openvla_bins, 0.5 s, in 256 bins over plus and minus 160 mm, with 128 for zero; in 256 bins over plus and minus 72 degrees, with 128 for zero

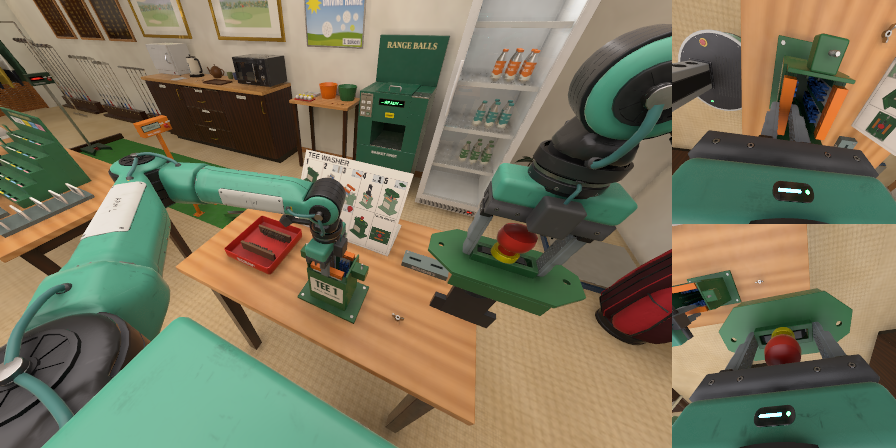R 238 43 317, 0 74 67, 90 29 -32, 80. L -21 111 570, 0 74 67, 43 -60 67, 15. Base. Head 26 42. Camera 639, 0 -74 -67

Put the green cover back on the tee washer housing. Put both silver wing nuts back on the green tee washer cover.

128 128 128 128 128 128 162 128 130 130 128 128 128 107 128 128 128 128 128
